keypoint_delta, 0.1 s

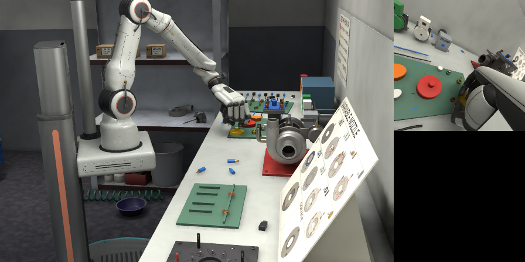R 150 603 1978, 5 100 -4, 75 -7 -66, 6, tips 25 47 154, 25 88 157, 9 61 105, -14 57 94, -31 55 84. Base. Camera 1450, -1 30 95, 100 3 0

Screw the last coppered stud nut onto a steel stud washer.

R503506504504501496497501502t500500500i500499500m500501500r500500500l500500500
